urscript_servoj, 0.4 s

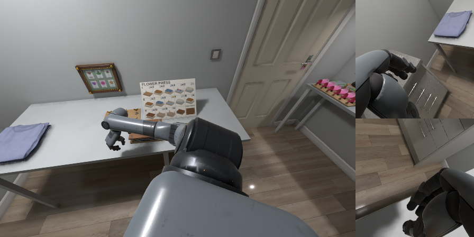R joints 17 40 -13 78 59 -71 -61, 562 -390 90, -1 -26 -96, 47 85 -24, 17, tips 17 30 124, 25 63 125, 6 64 125, -13 40 67. L joints 67 74 -29 132 78 -101 68, 497 162 578, 0 0 -100, -100 0 0, 96, tips 17 13 122, 29 -106 123, 6 -107 125, -18 -107 121. Torso joints 814. Base. Head -70 45. Camera 79 -77 772, 25 -67 -70, -94 -35 0
servoj([0.2997, 0.6961, -0.2249, 1.3553, 1.0248, -1.2370, -1.0566]) # right
rq_move(210) # right
set_thumb([0.017, 0.030, 0.124]) # right
set_index([0.025, 0.063, 0.125]) # right
set_middle([0.006, 0.064, 0.125]) # right
set_ring([-0.013, 0.040, 0.067]) # right
servoj([1.1770, 1.2844, -0.5078, 2.3016, 1.3668, -1.7591, 1.1788]) # left
rq_move(0) # left
set_thumb([0.017, 0.013, 0.122]) # left
set_index([0.029, -0.106, 0.123]) # left
set_middle([0.006, -0.107, 0.125]) # left
set_ring([-0.018, -0.107, 0.121]) # left
set_torso([0.814])
set_base([0.000, 0.000, 0.0000])
set_head([-1.2165, 0.7776])

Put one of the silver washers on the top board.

servoj([0.3428, 0.6310, -0.1323, 1.2250, 1.1403, -1.1751, -1.0252]) # right
rq_move(211) # right
set_index([0.025, 0.064, 0.124]) # right
set_base([0.000, 0.000, -0.0004])
set_head([-1.2146, 0.7774])
